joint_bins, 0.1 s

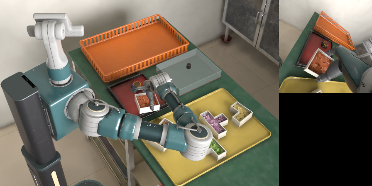R joints 76 56 -88 126 72 -50 10, 423 -44 100, -1 0 -100, 46 89 -1, 85, tips 15 -2 126, 24 99 126, 6 98 126, -10 42 56, -22 42 51. Torso joints 631. Base. Camera -368 -899 1338, 46 53 -72, 74 -67 -2

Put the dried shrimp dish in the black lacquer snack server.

130 113 126 121 128 128 129 187 128 128 128 128 128 128 128 128 128 128 128 128 128 128 128 128 128 128 128
